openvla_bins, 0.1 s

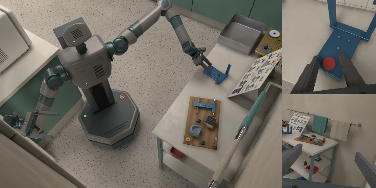R -499 178 1421, 100 7 -4, -8 83 -55, 128. L 511 -200 1859, 71 47 53, -19 84 -50, 48. Base. Camera 1551, -8 -53 -85

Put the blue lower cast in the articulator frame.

128 128 128 128 128 128 255 125 129 116 128 128 128 95 128 128 128
